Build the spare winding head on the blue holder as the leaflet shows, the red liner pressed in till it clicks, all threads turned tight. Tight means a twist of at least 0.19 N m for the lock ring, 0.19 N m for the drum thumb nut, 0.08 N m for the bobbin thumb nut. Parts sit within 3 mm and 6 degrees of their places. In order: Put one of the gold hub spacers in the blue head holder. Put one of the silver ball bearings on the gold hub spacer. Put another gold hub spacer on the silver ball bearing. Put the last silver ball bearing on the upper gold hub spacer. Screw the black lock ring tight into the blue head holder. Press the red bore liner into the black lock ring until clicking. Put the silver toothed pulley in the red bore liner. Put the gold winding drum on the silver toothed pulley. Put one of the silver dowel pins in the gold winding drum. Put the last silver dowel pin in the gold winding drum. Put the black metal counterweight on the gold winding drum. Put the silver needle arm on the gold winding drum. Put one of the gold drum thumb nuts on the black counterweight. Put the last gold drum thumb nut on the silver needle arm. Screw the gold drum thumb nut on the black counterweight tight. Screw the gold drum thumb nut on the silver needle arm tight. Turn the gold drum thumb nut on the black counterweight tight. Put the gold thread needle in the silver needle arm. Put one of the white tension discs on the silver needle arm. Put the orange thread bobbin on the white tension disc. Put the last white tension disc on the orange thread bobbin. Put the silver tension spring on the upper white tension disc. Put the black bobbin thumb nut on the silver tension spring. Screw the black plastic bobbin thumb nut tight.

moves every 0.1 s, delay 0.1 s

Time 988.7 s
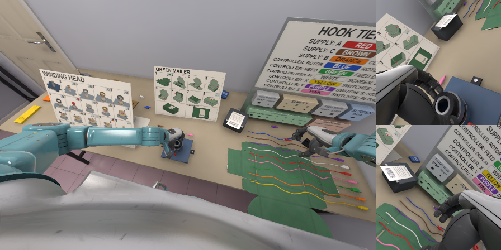C554 R609609301500600500525500597057t515511624i524583625m506583625e634540213 L486645324500600500457500410047t518484624i524420626m506422625e406584290 E514555

L500500500501460500500t499499500i500501500m501500500
L500500499501474500500t501493499i500503499m500502499
L501500499500488501500t501488499i499506499m500504499
Lt501486498i499506499m499506498
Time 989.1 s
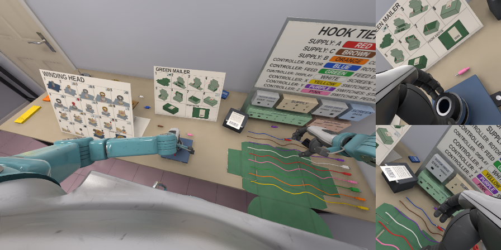C554 R609609301500600500525500597057t515511624i524583625m506583625e634540213 L486645324500600500507500400045t515483624i524422625m507424625e415591288 E514555

hold
Lt502487498i500506499m500508498
hold
hold
L500500500500511500500
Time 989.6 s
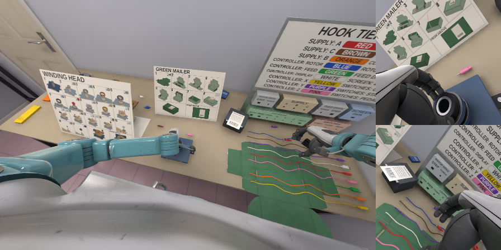C554 R609609301500600500525500597057t515511624i524583625m506583625e634540213 L486645324499600500507500400042t514482624i524424625m506425625e415591288 E514555

L500500500500525500500
L501500500500540499500e469473510
L501501500500551499500t497486498m500506499
L500501499499556500500
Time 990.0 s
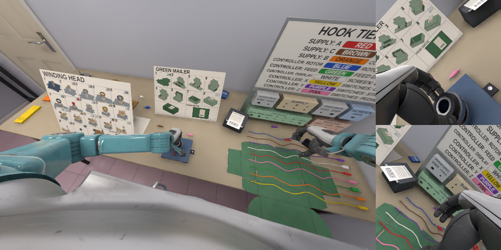C554 R609609301500600500525500597057t515511624i524583625m506583625e634540213 L486645324500600500456500410042t521482624i524425625m506425625e404582291 E514555

L498501500499555500500t495490498i500503500m500505499
L497500501500546499500t497498499i500501500m500503499e490464520
L498500502500531499500t500502500i500499500m500501499
L499500501500507500500t500502500i500498500m501500499
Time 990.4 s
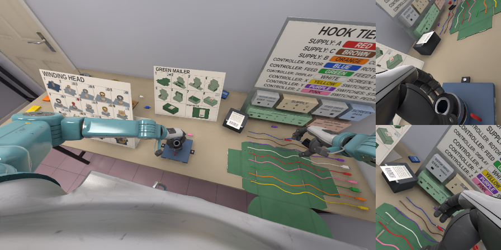C554 R609609301500600500525500597057t515511624i524583625m506583625e634540213 L486645324500600501411500454043t520482624i524424625m505424625e399568298 E514555

L500500499499484500500t500502500i500498500m501498500
L500500498499463500500t500502500i500497500m500498500
L500500500500449500500t495497500i500503500e513536480
L500500501501443500500t495495500i500505500m501500500
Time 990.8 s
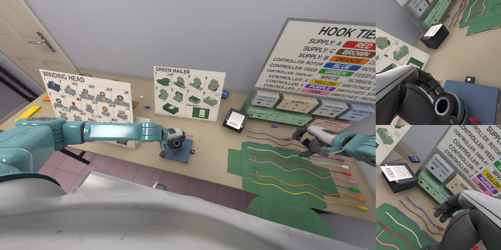C554 R609609301500600500525500597057t515511624i524583625m506583625e634540213 L486645323500600499439499421048t519484624i524422625m506421625e401578293 E514555

L500499502501444500500m501500500
L499500501501453500500t499498500i499500500m501501500e533531491
L499500500501467501500t502493499i499502500m500503500
L499500500501492501500t503488498i499505499m499505499
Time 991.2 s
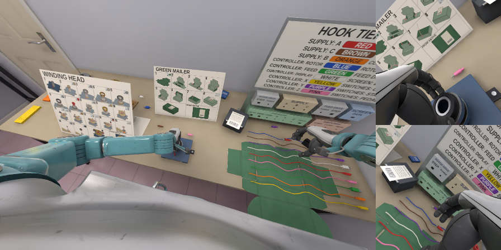C554 R609609301500600500525500597057t515511624i524583625m506583625e634540213 L486645324500600500500500400045t514483625i524423625m507423625e413590288 E514555

L500500500501516500500t503486498i499507499m499505499
L500500501500537500500t503486498i499508499m500506499
L501500501500550500500e467465512
L500500500500556500500t498487498
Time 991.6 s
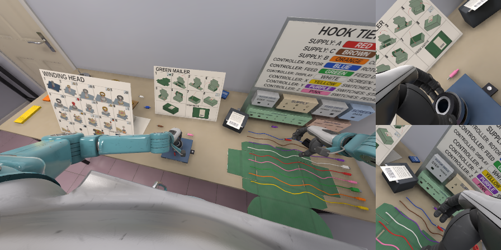C554 R609609301500600500525500597057t515511624i524583625m506583625e634540213 L486645324500600500457500410042t521481625i523424625m506424625e404582291 E514555

L498500500500556500500t496490498i500505499m500504499
L497500501500546500500t496498500i500501500m500502500
L496500504500531500500t496503500i500497500m500500499
L498500503500507500500t497503500i500497500m500499499
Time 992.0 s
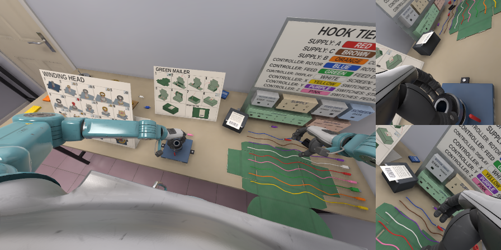C554 R609609301500600500525500597057t515511624i524583625m506583625e634540213 L486645323500600501411500454042t523481625i524424625m506423625e399569298 E514555

L499500502499484500500t497503500i500497500m500498500
L500500499499463500500t499502500i500497500m500497500e503526484
L500500500500449500500t494500500i500503500m500502501
L500500501501443500500i500501500m500505500
